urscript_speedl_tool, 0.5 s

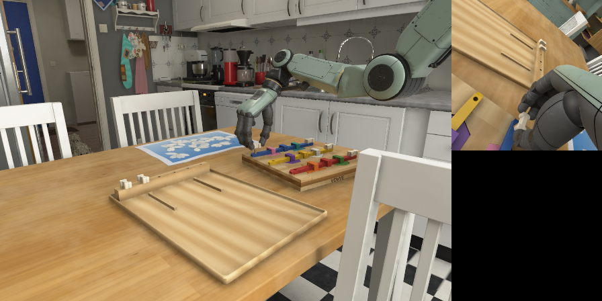R 87 241 908, -2 100 4, -86 0 -50, 27, tips 19 32 148, 31 78 150, 8 78 150, -13 51 68. Camera 321, -1 28 96, 100 2 0

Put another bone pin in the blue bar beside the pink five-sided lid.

speedl(in_tool([0.000, 0.000, 0.012, 0.00, 0.00, 0.00]), a=5)
rq_move(230)
set_thumb([0.002, -0.002, 0.001])
set_index([0.000, 0.000, 0.000])
set_middle([0.000, 0.000, 0.000])
set_ring([0.000, 0.000, 0.000])
